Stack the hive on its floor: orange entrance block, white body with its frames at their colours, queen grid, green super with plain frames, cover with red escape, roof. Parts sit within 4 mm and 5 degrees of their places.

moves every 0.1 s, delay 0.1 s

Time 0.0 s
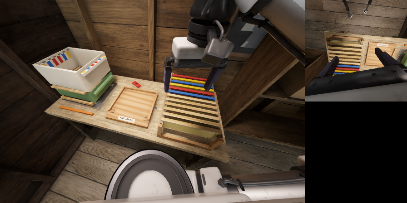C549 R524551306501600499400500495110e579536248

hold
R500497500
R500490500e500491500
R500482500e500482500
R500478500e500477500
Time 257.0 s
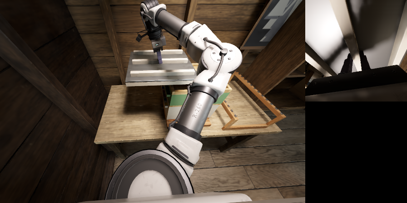C549 R515573390526597502495499600022e544537314

R557494500e520501484
R557494499e518501485
R557494499500500500500e517501486
R556494500e514502488
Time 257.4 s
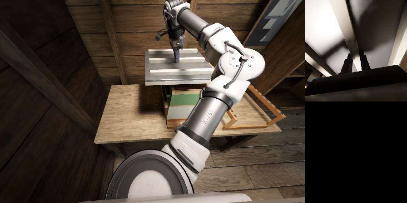C549 R539572390526597502495500600022e553537307

R555496500e511502490
R553499500
R544507499
R532516499
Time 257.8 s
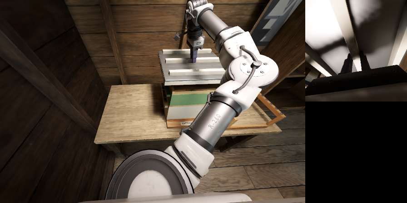C549 R562572390526597501494500600022e559539302

R517523500
R507524500
R500514500
hold
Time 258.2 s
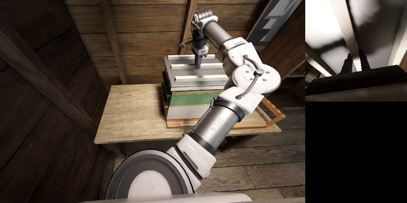C549 R569583390526597501495500600022e563543301

hold
hold
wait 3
R500495498
hold
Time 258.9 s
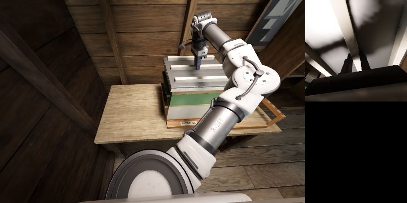C549 R569583390526597501495500600022e563544301

hold
hold
R499504499
R498511499501500499500
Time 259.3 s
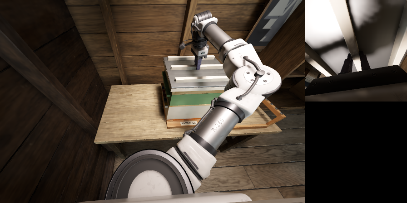C549 R569583390526597501495500600022e563544300

R499514499
R499510499
R499508499
R499507499
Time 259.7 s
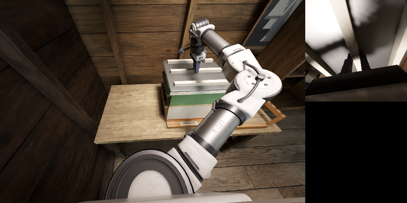C549 R569590390527596502494499600022e565546299

hold
hold
hold
R500500500500500500516
hold
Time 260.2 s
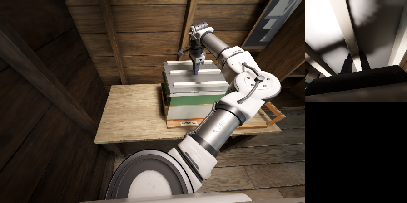C549 R569592390527596502494500600022e566548300

hold
hold
hold
hold
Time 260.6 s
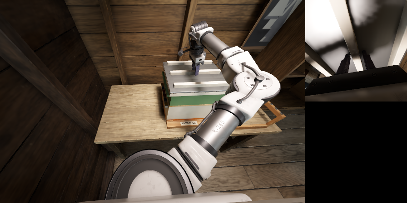C549 R569592390527596502494500600038e566548300

R500498499
R500487499
R500474499
R496466494
R492465486500500500512
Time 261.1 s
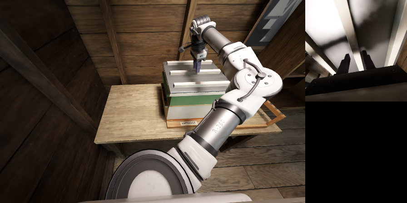C549 R569585389527596502495500600038e565545300

R487471473
R482480461500500500527
R479487454
R477490451500500500515
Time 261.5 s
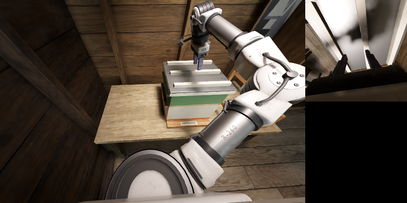C549 R563574377527596502495499600062e567538292

R476491450
R477492451e513497468
R481493460e512507480
R487496471e509508486
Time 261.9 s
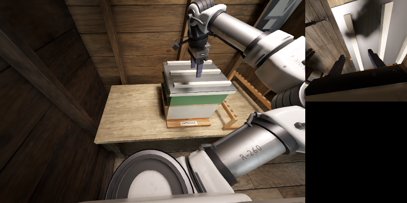C549 R553571357527596502494499600070e573534276

R493498484
hold
hold
hold
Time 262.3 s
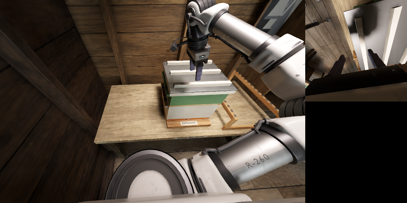C549 R550570352526596502495500600070e575536272

hold
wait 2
R500501501
hold
hold
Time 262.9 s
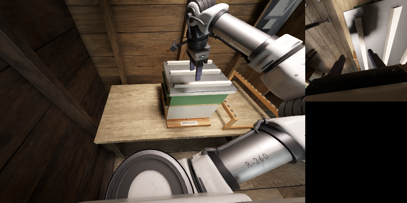C549 R550570352526597502495500600070e575536272

hold
hold
hold
hold
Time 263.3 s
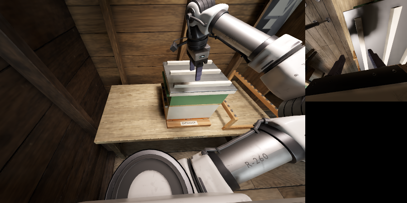C549 R550570352526597502495500600070e575536272

hold
hold
hold
hold
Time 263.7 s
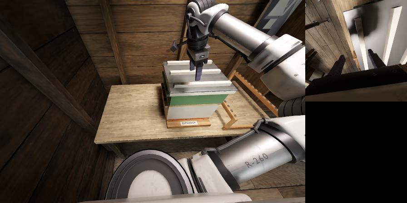C549 R550570352526597502495500600070e575536272

done
